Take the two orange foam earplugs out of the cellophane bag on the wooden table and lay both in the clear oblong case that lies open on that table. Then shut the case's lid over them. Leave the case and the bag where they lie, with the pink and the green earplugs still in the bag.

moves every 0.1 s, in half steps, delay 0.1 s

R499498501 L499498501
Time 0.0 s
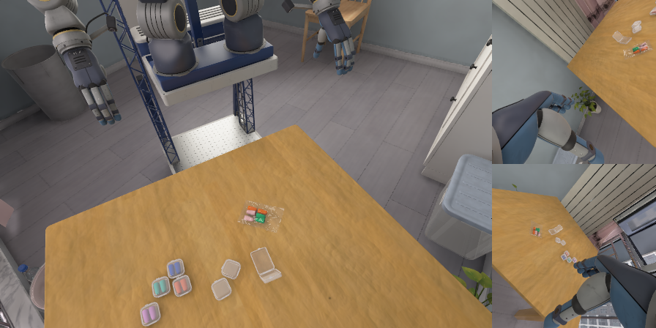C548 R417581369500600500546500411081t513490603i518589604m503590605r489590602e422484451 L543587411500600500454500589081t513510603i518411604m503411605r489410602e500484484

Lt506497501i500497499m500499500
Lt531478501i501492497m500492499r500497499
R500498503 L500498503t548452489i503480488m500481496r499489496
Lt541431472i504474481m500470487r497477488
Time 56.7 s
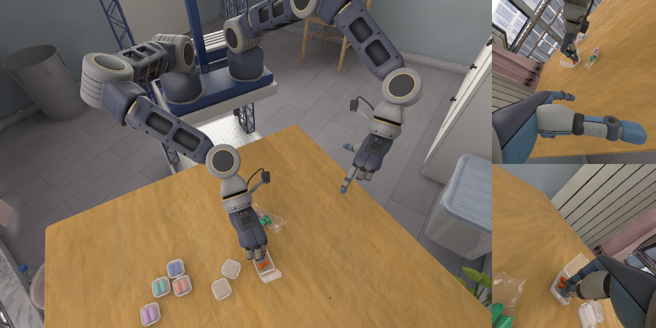C548 R494641308510596474534472410000t512531606i514542605m505537556r492535550e413575382 L554628349500600500557500582074t568523579i524407602m504467554r491468550e536556437

hold
hold
Rt501512497i501493498
Rt501505498i500500499m500500503r500499502
Rt501498498i499507500m500500505r500499505
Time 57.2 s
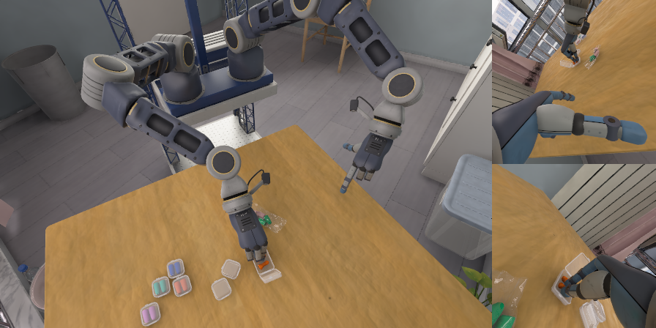C548 R494641308510596474534472410000t512532606i514543606m505537556r492535550e413575382 L554628349500600500557500582074t568523579i524407602m504467554r491468550e536556437

Rt501495499i499508500m500500505
Rt501494499i499508500m500500504r500500503
Ri499505500m500500502
Ri500502500r500500501
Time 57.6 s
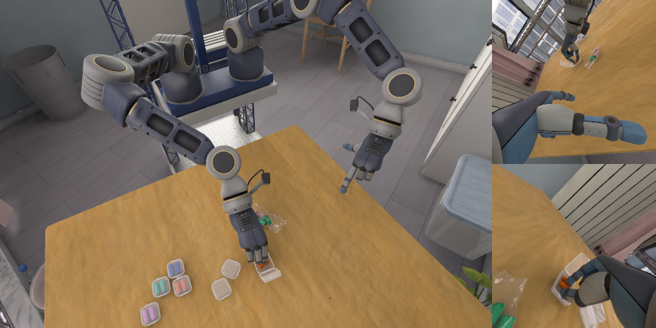C548 R494641308510596474534472410004t513527605i513552605m505536562r492534555e413575382 L554628349500600500557500582074t568523579i524407602m504467554r491468550e536556437

hold
Rt500501500
Rt500501500
Ri500499500
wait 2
R500488503
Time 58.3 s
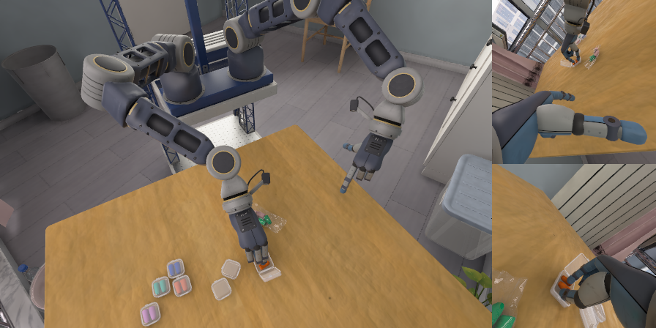C548 R494641308510596474534472410005t513527605i513552605m505536563r492534555e413575382 L554628349500600500557500582074t568523579i524407602m504467554r491468550e536556437

R498480504
R497474508e496488504
R495468510e490486507
R494460508503500500500
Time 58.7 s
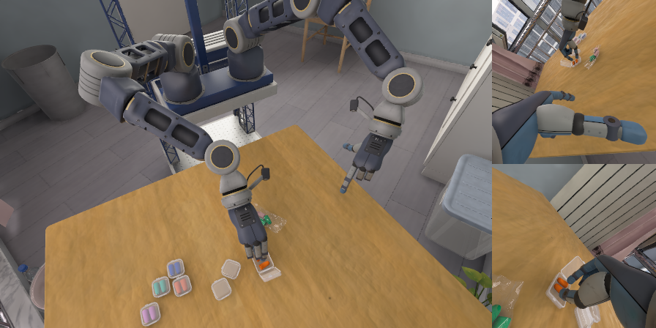C548 R494637309510596474534472410005t513527605i513552605m505536563r492534555e412573383 L554628349500600501557500582074t568523579i524407602m504467554r491468550e536556437

R491452505506502500500
R487448495513506505500
R485454487518508508500
R493472490513504505500
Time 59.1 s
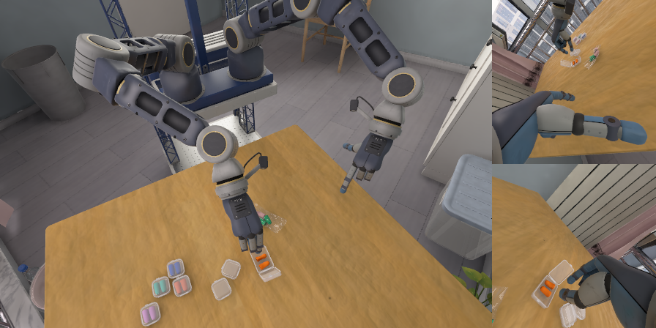C548 R492627308507598481532479408005t513527605i513552605m505536563r492534555e413565386 L554628349500600500557500582074t568523579i524407602m504467554r491468550e536556437

R497490497
hold
hold
R499498501 Lt477450522
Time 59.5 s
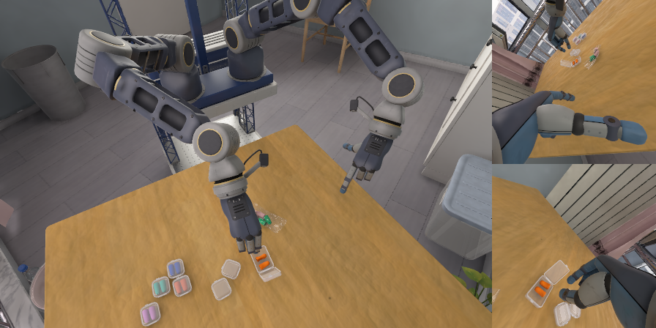C548 R491625307505599484531483407005t513527605i513552605m505536563r492534555e415564386 L554628349500600501557500582074t568523579i524407602m504467554r491468550e536556437

Lt460412502
Lt465423493
Lt484462483
Lt495488489
